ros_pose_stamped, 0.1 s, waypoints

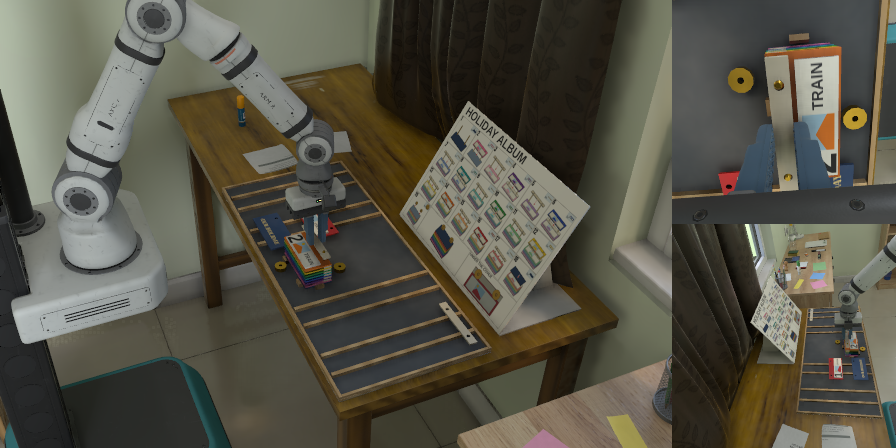R 465 -171 86, 0 0 -100, -100 1 0, 15. Camera -32 -1389 1112, 32 73 -60, 92 -40 1
pose: {position: {x: 0.4654, y: -0.1714, z: 0.0859}, orientation: {x: 0.705, y: -0.709, z: 0.000, w: 0.001}}
gripper: {position: 0.0148}

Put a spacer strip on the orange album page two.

pose: {position: {x: 0.4653, y: -0.1714, z: 0.0754}, orientation: {x: 0.701, y: -0.713, z: -0.003, w: 0.001}}
gripper: {position: 0.0001}
